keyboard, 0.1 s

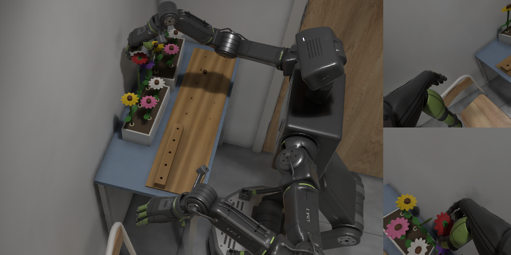R -130 1179 1214, 1 100 1, -100 1 1, 38, tips 15 11 124, 15 83 126, 6 45 65, -10 42 58, -22 41 53. L -21 1183 567, 0 100 0, 97 0 -25, 96, tips 15 12 123, 21 -106 124, 4 -106 125, -13 -107 122, -28 -104 102. Base. Camera 2254, 4 80 60, 100 -5 0

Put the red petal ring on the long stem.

R> f1 s4 x15
